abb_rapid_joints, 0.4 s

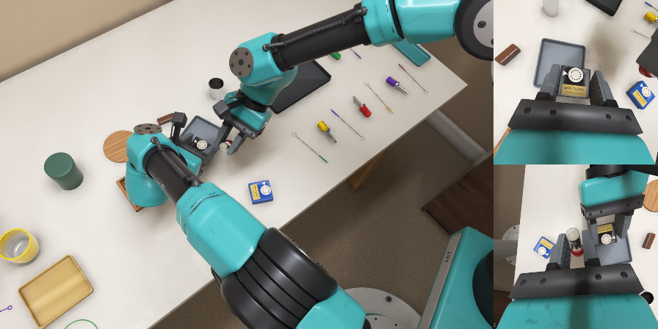R joints -7 47 85 30 42 77, 692 -83 135, 12 65 -75, 99 -8 9, 23. L joints -11 70 55 45 57 76, 764 -73 63, -1 -83 -55, -100 0 2, 50. Camera 481 272 872, 18 -41 -90, -86 -51 5
T_ROB_R: MoveAbsJ [-7.1,47.0,85.5,30.4,41.8,76.8], vmax, fine, tool0;
T_ROB_R: g_MoveTo 22.8;
T_ROB_L: MoveAbsJ [-11.3,70.1,55.3,44.5,56.5,75.8], vmax, fine, tool0;
T_ROB_L: g_MoveTo 49.6;

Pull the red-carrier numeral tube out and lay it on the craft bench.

T_ROB_R: MoveAbsJ [-10.7,47.7,89.9,5.9,37.2,94.1], vmax, fine, tool0;
T_ROB_R: g_MoveTo 0.0;
T_ROB_L: g_MoveTo 39.8;
